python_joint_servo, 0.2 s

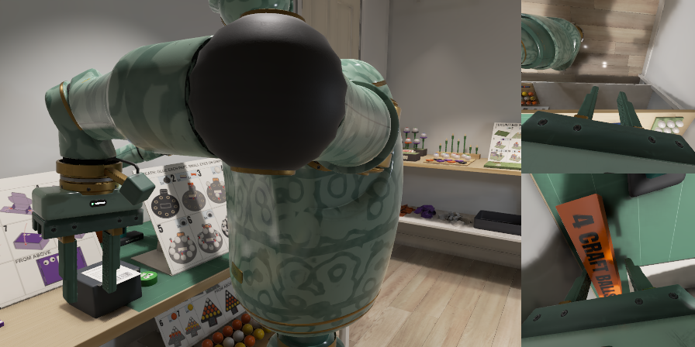R joints 61 70 -73 55 113 -71 -28, 464 -631 829, 17 1 -99, -49 87 -8, 59. L joints 110 49 -97 126 126 -104 39, 402 187 1032, 8 0 -100, 94 34 8, 35. Torso joints 327. Base. Camera 384 680 1249, -38 -91 -18, -92 39 -1
right.servo_j([1.070, 1.225, -1.268, 0.961, 1.976, -1.234, -0.497])
right.gripper.move(0.059)
left.servo_j([1.914, 0.863, -1.696, 2.202, 2.193, -1.811, 0.677])
left.gripper.move(0.035)
torso.move(0.327)
base.move(0.000, 0.000, 0.000)

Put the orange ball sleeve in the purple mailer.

right.servo_j([1.068, 1.225, -1.268, 0.963, 1.976, -1.233, -0.497])
right.gripper.move(0.056)
